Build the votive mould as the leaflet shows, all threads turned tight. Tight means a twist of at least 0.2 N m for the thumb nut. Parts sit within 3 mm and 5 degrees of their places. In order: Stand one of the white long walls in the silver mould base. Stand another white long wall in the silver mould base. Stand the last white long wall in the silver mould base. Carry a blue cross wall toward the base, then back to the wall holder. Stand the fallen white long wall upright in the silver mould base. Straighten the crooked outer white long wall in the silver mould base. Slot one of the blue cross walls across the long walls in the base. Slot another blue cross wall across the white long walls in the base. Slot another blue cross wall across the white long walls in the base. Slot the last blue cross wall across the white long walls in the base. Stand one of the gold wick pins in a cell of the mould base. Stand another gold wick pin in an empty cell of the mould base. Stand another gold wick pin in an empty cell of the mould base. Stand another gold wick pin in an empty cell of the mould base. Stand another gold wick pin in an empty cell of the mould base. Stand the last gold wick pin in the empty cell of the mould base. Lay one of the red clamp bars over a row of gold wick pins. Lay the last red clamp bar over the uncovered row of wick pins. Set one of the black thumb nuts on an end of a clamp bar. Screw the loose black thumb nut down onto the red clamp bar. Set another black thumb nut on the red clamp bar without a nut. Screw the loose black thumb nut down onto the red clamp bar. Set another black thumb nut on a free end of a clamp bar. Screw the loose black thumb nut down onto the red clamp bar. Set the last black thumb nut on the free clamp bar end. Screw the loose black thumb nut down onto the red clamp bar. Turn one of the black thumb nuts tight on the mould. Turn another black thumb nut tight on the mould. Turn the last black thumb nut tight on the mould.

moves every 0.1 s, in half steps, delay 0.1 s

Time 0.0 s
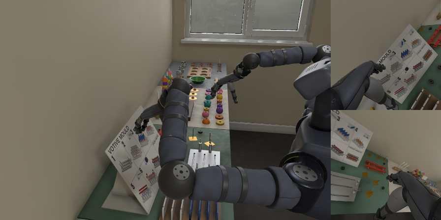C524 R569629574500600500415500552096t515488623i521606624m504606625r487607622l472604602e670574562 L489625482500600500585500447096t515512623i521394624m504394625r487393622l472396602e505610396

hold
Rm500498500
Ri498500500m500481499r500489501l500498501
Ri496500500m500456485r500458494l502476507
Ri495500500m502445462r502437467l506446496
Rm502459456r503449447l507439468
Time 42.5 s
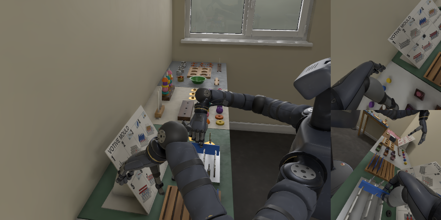C524 R539666530504600493472495404000t515539624i516555625m506544570r490541562l479540556e613639576 L483631418500600500585500447096t515512623i521394624m504394625r487393622l472396602e534621341

R500518500
hold
hold
R500502500
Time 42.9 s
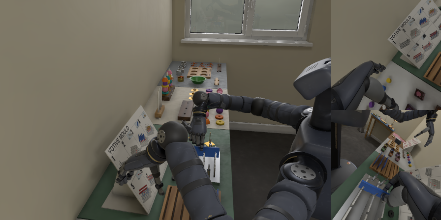C524 R539669530505600493477495403000t515539624i516555625m506544570r490541562l479540556e613640575 L483631418500600500585500447096t515512623i521394624m504394625r487393622l472396602e534621341

R501506499503502500500
R501508499504504502500
R500508500503506503500
R500512500
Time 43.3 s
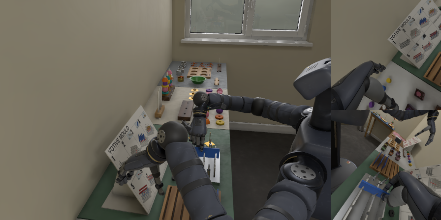C524 R539671530504600495475496403000t515539624i516555625m506544570r490541562l479540556e614641576 L483631418500600500585500447096t515512623i521394624m504394625r487393622l472396602e534621341

R501514499500502503500
R501516499e508502503
R500518500501500501500
R501520501
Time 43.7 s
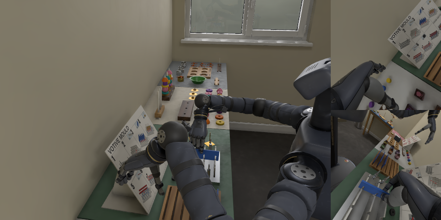C524 R539674530502600495474496404000t515539624i516555625m506544570r490541562l479540556e615642576 L483631418500600500585500447096t515512623i521394624m504394625r487393622l472396602e534621342

R500520500
R500512500
hold
hold
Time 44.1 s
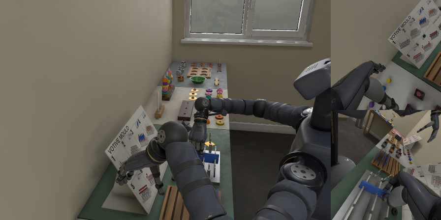C524 R539677530502600496474496404000t515539624i516555625m506544570r490541562l479540556e615643576 L483631418500600500585500447096t515512623i521394624m504394625r487393622l472396602e534621342

hold
R501500501499500501500
hold
R501502499
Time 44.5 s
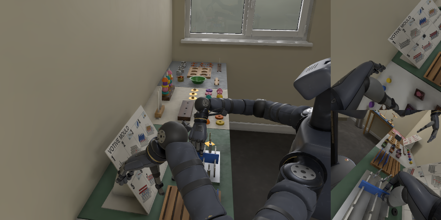C524 R539677530501600495474496404000t515539624i516555625m506544570r490541562l479540556e616643576 L483631418500600500585500447096t515512623i521394624m504394625r487393622l472396602e534621342

R501504499
R500506500
R500504500
R501502499
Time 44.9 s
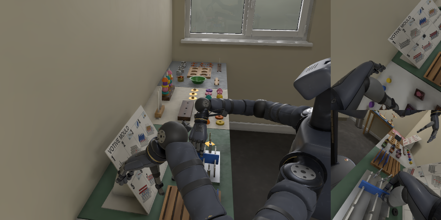C524 R539678530501600495474496404000t515539624i516555625m506544570r490541562l479540556e616644576 L483631418500600500585500447096t515512623i521394624m504394625r487393622l472396602e534621342

R503502500
R501504501
R500504500
R497506500499500499500
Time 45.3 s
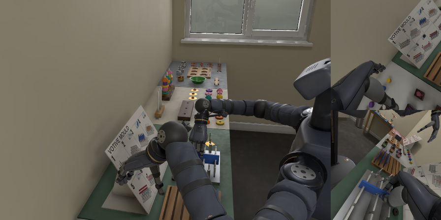C524 R539679530501600495474496404000t515539624i516555625m506544570r490541562l479540556e616644576 L483631418500600500585500447096t515512623i521394624m504394625r487393622l472396602e534621342

R497508500499500496500
R497512500
R499512501500500497500
R500508500500498497500
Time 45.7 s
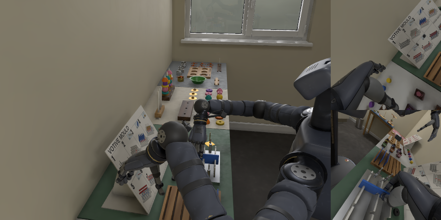C524 R539680530503600494474495404000t515539624i516555625m506544570r490541562l479540556e615645575 L483631418500600500585500447096t515512623i521394624m504394625r487393622l472396602e534621342

R500504500
hold
hold
hold
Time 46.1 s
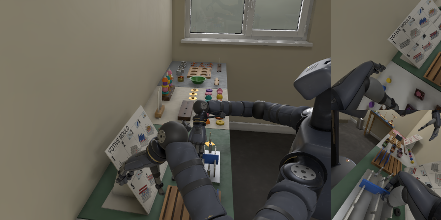C524 R539681530504600494474496403000t515539624i516555625m506544570r490541562l479540556e615645575 L483631418500600500585500447096t515512623i521394624m504394625r487393622l472396602e534621342

R501498501500500503500
R504492502498500507500
R504494502
R501500501
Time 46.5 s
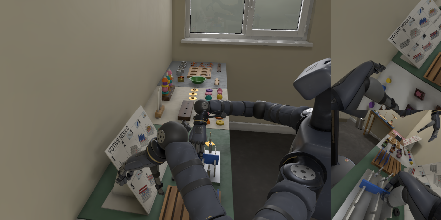C524 R539680530501600494475494403000t515539624i516555625m506544570r490541562l479540556e616645576 L483631418500600500585500447096t515512623i521394624m504394625r487393622l472396602e534621342

R500504500
R500504500
hold
R503502500
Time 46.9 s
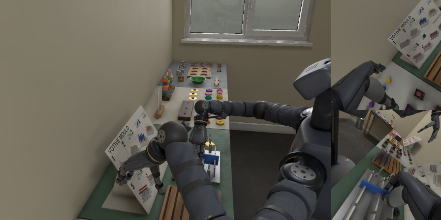C524 R539680530501600494475494403000t515539624i516555625m506544570r490541562l479540556e616645576 L483631418500600500585500447096t515512623i521394624m504394625r487393622l472396602e534621342

R503504500
R500504500
R499506501500500497500
R497508500499500496500
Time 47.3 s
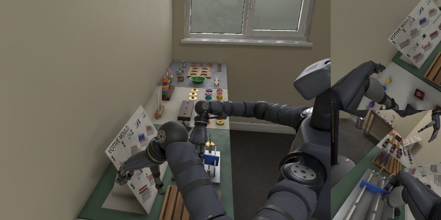C524 R539681530502600494474494403000t515539624i516555625m506544570r490541562l479540556e616645576 L483631418500600500585500447096t515512623i521394624m504394625r487393622l472396602e534621342

R497508500499500496500
R499510501
R499510501500500497500
hold
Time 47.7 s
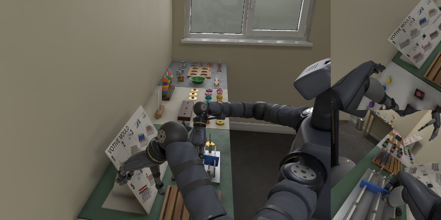C524 R539683530504600493474494404000t515539624i516555625m506544570r490541562l479540556e615646575 L483631418500600500585500447096t515512623i521394624m504394625r487393622l472396602e534621342

hold
hold
R500490500
R500476500
R500464500
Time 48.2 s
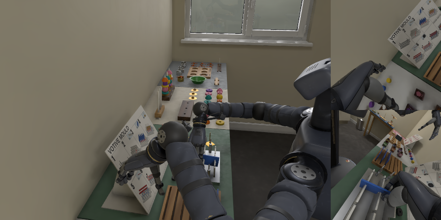C524 R539682530505600493474495404000t516539624i516555625m506544570r490541562l479540556e615645575 L483631418500600500585500447096t515512623i521394624m504394625r487393622l472396602e534621342

R500456500e500476506
R500452500500506500500
R498452494499512499500
R491454478499524499500
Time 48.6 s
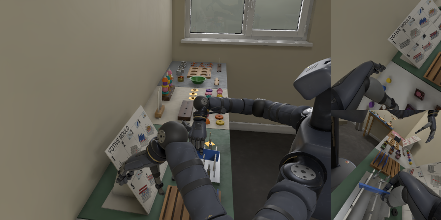C524 R539673530505600493471495404000t515538624i517555625m506544570r490541562l479540556e615641576 L483631418500600500585500447096t515512623i521394624m504394625r487393622l472396602e534621342

R484458458499536499500
R477468438499546499500
R472480423497550497500
R471486416497552497500e478482493
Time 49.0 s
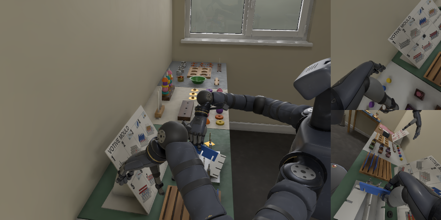C524 R535665520504600491446494416000t515538624i517555625m506544570r490541562l479540556e613638576 L483631418500600500585500447096t515512623i521394624m504394625r487393622l472396602e534621342

R470490415497554497500e468476488
R470496415497554497500e461480484
R470500415496554498500e450482474
R469504417496554498500
